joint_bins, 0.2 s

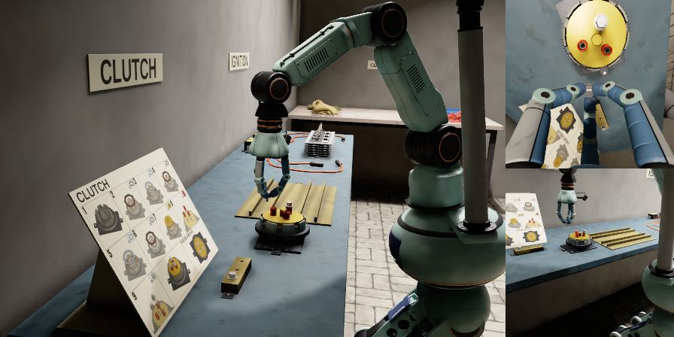R joints -34 19 96 -6 58 -91, 404 271 138, -1 0 -100, -60 80 0, 10, tips 0 -15 146, 11 6 146, -10 6 146. Torso joints 249. Base. Camera 290 1419 476, 13 -96 -24, -99 -14 3

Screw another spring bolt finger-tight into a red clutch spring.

132 123 136 128 125 94 0 128 128 128 128 128 128 128 128 128 128 128 128 128
